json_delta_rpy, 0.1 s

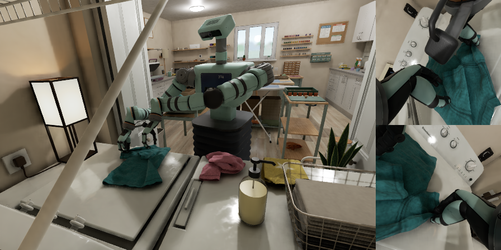R 519 -297 25, -1 0 -100, 100 4 -1, 0, tips 10 30 105, 18 38 104, 5 42 105. L 463 -161 73, 0 17 -99, -100 0 0, 36, tips 13 -15 105, 18 -64 105, 4 -63 105. Base. Camera 1013 470 470, -76 -55 -35, -57 82 -6

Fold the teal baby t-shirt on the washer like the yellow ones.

{"left": {"position": {"x": -0.4, "y": 0.3, "z": 1.8}, "grip": 0.45}}
